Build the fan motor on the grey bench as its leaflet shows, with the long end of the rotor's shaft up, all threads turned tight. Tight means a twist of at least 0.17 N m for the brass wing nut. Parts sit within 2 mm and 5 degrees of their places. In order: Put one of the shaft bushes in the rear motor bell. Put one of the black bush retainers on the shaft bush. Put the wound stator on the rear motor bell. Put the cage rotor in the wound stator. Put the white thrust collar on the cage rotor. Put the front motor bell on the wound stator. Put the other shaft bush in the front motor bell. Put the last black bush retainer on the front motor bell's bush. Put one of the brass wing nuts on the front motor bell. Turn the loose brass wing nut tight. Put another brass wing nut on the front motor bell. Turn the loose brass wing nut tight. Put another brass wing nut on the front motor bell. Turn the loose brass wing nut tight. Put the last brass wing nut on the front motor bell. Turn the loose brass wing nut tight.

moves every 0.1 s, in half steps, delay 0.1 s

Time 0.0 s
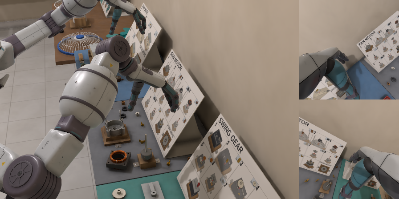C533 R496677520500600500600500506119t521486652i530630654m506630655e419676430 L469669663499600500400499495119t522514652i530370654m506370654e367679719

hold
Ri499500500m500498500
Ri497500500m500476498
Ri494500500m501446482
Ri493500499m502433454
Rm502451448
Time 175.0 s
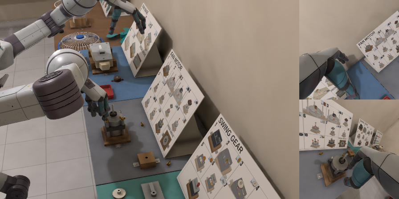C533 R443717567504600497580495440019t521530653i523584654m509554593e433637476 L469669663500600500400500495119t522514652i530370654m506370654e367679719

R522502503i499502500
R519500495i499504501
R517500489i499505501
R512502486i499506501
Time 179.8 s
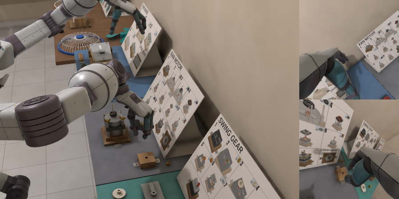C533 R489718532495599485584496446009t521538653i523579654m509554593e426643450 L469669663499600500400499495119t522514652i530370654m506370654e367679719

R590534444491498502500e507522500
R576548455494498502500e511532502
R555560466496498501500e511534502
R531556481e510528503
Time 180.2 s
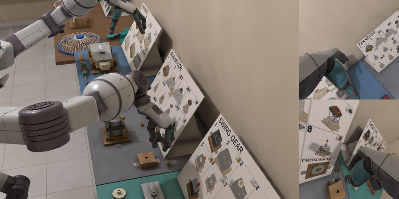C533 R506726522492598480585496447009t522537653i523579654m509554593e428649451 L469669663499600500400499495119t522514652i530370654m506370654e367679719

R512538493
R500522500
R498510501
R500506500
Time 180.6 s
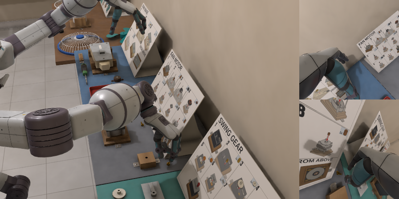C533 R509733520493598480585495447009t522537653i523579654m509554593e429652451 L469669663499600500400499495119t522514652i530370654m506370654e367679719

hold
hold
hold
hold
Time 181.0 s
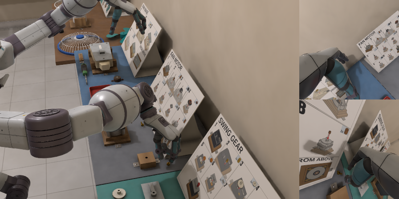C533 R509734520493598480585495447009t522537653i523579654m509554593e429652451 L469669663499600500400499495119t522514652i530370654m506370654e367679719

R504512509500498500500
R508524517
R507534515500498500500
R504532509
R501526502e506510508
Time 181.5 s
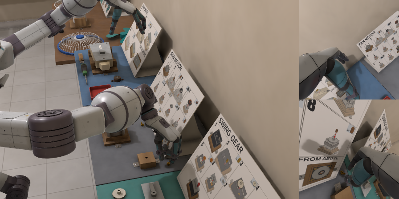C533 R510738523494598480585495448009t522537653i523579654m509554593e430654453 L469669664499600500400499495119t522514652i530370654m506370654e367679719

R500518500e504506505
R500508500
hold
hold
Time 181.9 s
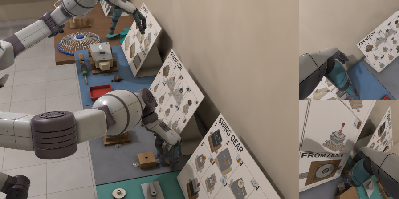C533 R510742523494598480585495448009t522537653i523579654m509554593e431656454 L469669663499600500400499495119t522514652i530370654m506370654e367679719

Rt500501500
Rt500505500i500497500
hold
hold
Rt500503500i501497500
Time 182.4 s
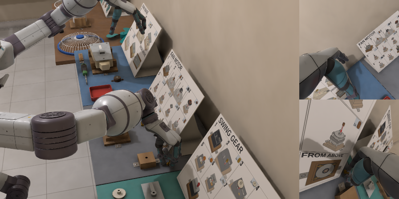C533 R510742523494598480585495448003t522542653i524576654m509554593e431656454 L469669663499600500400499495119t522514652i530370654m506370654e367679719

Rt499503500i500497500
Rt499503500
Rt500504500i500497500
Rt500504500i500497500
Rt500504500i500497500
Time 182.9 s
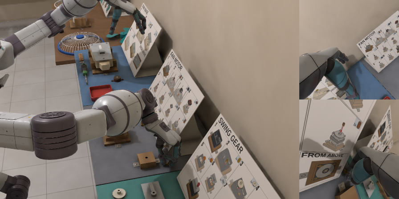C533 R510742523494598480585495448000t521546653i524573655m509554593e431656454 L469669663499600500400499495119t522514652i530370654m506370654e367679719

Rt500504500i500497500
Rt500504500i500497500
Rt500501500
Rt501502499i501497499m500500499
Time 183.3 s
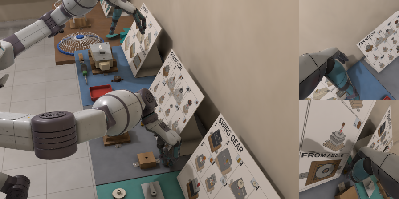C533 R510742523494598480585495448000t521549653i524571655m509554593e431656454 L469669663499600500400499495119t522514652i530370654m506370654e367679719

Rt501506498i501494498m500499496
Rt501507497
Rt501508498i501494498m500500496
Rt501505499i501495499m500500496
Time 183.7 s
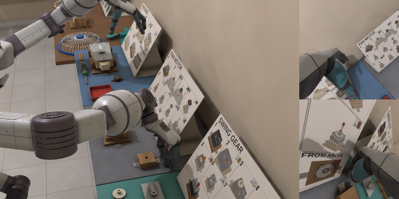C533 R510742523494598480585495448000t521550653i525569655m509553589e431656454 L469669663499600500400499495119t522514652i530370654m506370654e367679719

Rm500500496
Rm500500496
Rm500500496
hold
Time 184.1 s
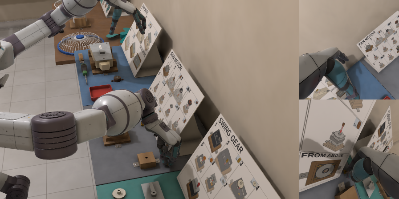C533 R510742523494598480585495448000t521550653i525569655m509554585e431656454 L469669663499600500400499495119t522514652i530370654m506370654e367679719

R500492500m500501497
R498472501
R487452513e495472504
R470442533500502500500m500501499e497464512
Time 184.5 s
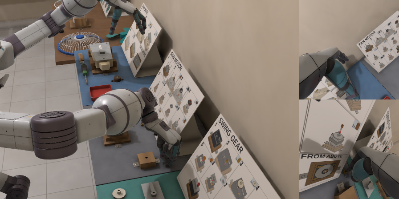C533 R510738523494598480585495448000t522550653i525569655m509555581e430654454 L469669663499600500400499495119t522514652i530370654m506370654e367679719

R450440553e501462524
R440444566500502500500t501506498i501495498m500501499e503464530
R433444571498504501500t501507497i501493497m500500499
R433444574500504503500t501509497i501492497
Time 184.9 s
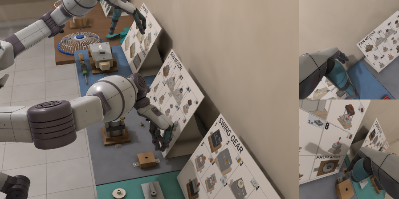C533 R500727534494598480585494447000t522550653i525569655m509556580e431646459 L469669664499600500400499495119t522514652i530370654m506370654e367679719

R433444574500504503500t501510497i501491497m500500499
R430446573t501511496i501490496e505464546
R430446573498504501500t502512496i502488496e504460552
R431442575500504500500e502458556
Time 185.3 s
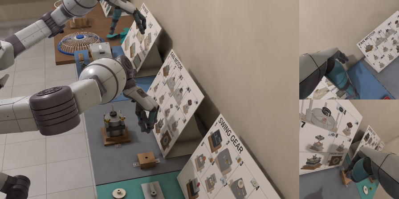C533 R486716548494598480584494445000t521551653i525569654m509556579e432639468 L469669663499600500400499495119t522514652i530370654m506370654e367679719

R431444575500504503500
R431444575500504503500e495446562
R430448573500504503500e486430571
R429450575500504500500e486438574
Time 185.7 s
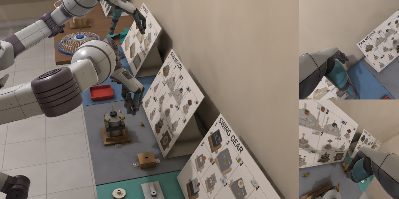C533 R472705563493598480582494443000t521551653i525569655m509556579e431629480 L469669663499600500400499495119t522514652i530370654m506370654e367679719

R435478570500504503500e497470565
R450520556
R468546534500502503500
R487548515t502510497i501490497m500500499
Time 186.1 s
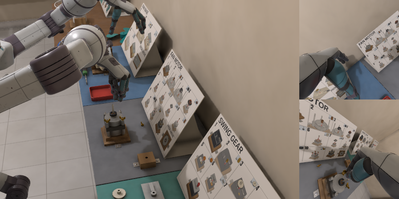C533 R460703575492598480581494442000t521551653i525569655m509556579e432627491 L469669664500600500400500495119t522514652i530370654m506370654e367679719

R495532504t502508497i501492497
R498516501t501504499i500496499
R498506501
Rm500500501
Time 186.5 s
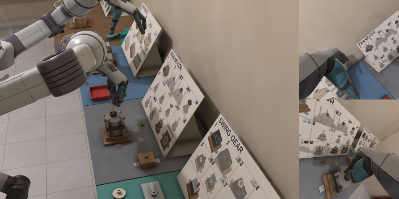C533 R459709576492598480581495441000t521550653i524569655m509556578e433629492 L469669663499600500400499495119t522514652i530370654m506370654e367679719

hold
R502500499t502506498i501494498
hold
hold
